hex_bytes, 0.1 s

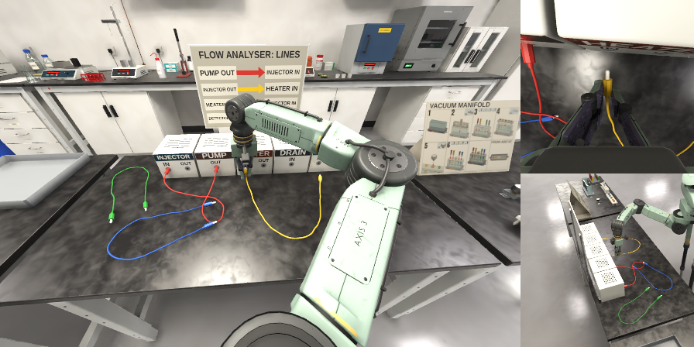R -55 410 514, -1 100 9, 99 0 13, 12. Base. Head 14 39. Camera 1272, 0 63 78, 100 0 0

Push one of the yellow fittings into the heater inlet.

8327FE8177EB7B380BFF3800800800800800
